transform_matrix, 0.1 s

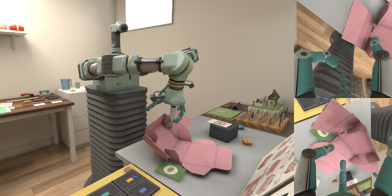R 612 -147 984, -21 7 -97, -65 73 20, 102, tips 0 -34 146, 95 55 129, -29 17 146. L 421 110 991, -24 7 -97, 89 -40 -24, 107, tips 0 83 147, 17 -9 108, -71 -41 146. Base. Camera 1033 -678 1236, -70 67 -22, 69 72 1
right matrix: -0.730 -0.649 -0.214 0.612 -0.674 0.735 0.073 -0.147 0.110 0.197 -0.974 0.984; gripper: 0.102; thumb: 0.000 -0.034 0.146; index: 0.095 0.055 0.129; middle: -0.029 0.017 0.146
left matrix: 0.400 0.885 -0.237 0.421 0.916 -0.395 0.068 0.110 -0.033 -0.244 -0.969 0.991; gripper: 0.107; thumb: 0.000 0.083 0.147; index: 0.017 -0.009 0.108; middle: -0.071 -0.041 0.146
base: 0.000 0.000 0.000

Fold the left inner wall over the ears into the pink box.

right matrix: -0.730 -0.649 -0.214 0.612 -0.674 0.735 0.072 -0.147 0.110 0.197 -0.974 0.984; gripper: 0.101; middle: -0.028 0.016 0.147
left matrix: 0.366 0.887 -0.281 0.432 0.929 -0.367 0.050 0.092 -0.058 -0.279 -0.958 0.990; gripper: 0.108; thumb: 0.000 0.085 0.146
